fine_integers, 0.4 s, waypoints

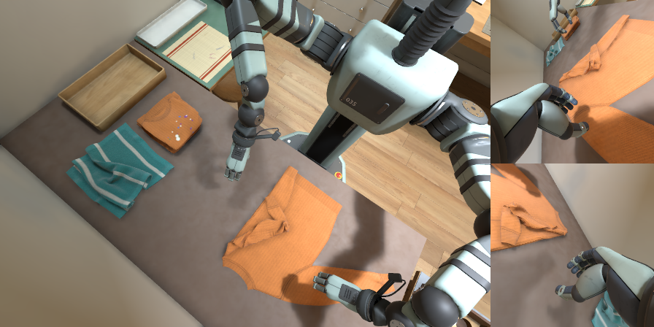R 489 -190 904, 0 -1 -100, 96 29 0, 36, tips 12 15 105, 18 64 105, 3 63 106, -11 64 103. L 591 206 896, 0 0 -100, -20 98 0, 36, tips 12 -15 104, 17 -63 106, 4 -63 105, -11 -64 102. Base. Camera 711 -55 1616, -33 -18 -93, -61 79 7
48940,-19046,90368,18736,25160,-86,3571,1201,1519,10455,1751,6354,10527,300,6344,10554,-1083,6351,10261,59113,20578,89599,-3128,31256,-15,3569,1203,-1503,10410,1744,-6329,10562,350,-6335,10516,-1051,-6413,10226,0,0,0

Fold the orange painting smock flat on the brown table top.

48947,-19042,90367,18734,25161,-89,3591,1222,1565,10458,1748,6364,10526,303,6350,10551,-1080,6356,10258,57891,18354,89547,-4392,31152,-141,3656,1303,-1402,10409,1744,-6544,10562,350,-6550,10516,-1048,-6427,10227,-22,16,1
